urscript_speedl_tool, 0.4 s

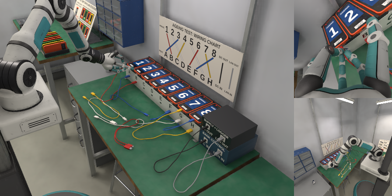R -145 750 1430, 77 52 38, -47 85 -23, 3, tips 0 -7 143, 90 -29 145, 9 6 145, -8 7 145, -89 -29 145. Base. Camera 861, -1 57 82, 100 1 0

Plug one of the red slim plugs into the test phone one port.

speedl(in_tool([-0.001, -0.001, -0.002, 0.11, -0.01, -0.01]), a=5)
rq_move(255)
set_thumb([0.000, 0.000, 0.000])
set_index([0.000, 0.000, 0.000])
set_middle([0.000, 0.000, 0.000])
set_ring([0.000, 0.000, 0.000])
set_little([0.000, 0.000, 0.000])
set_base([0.000, 0.000, 0.000])
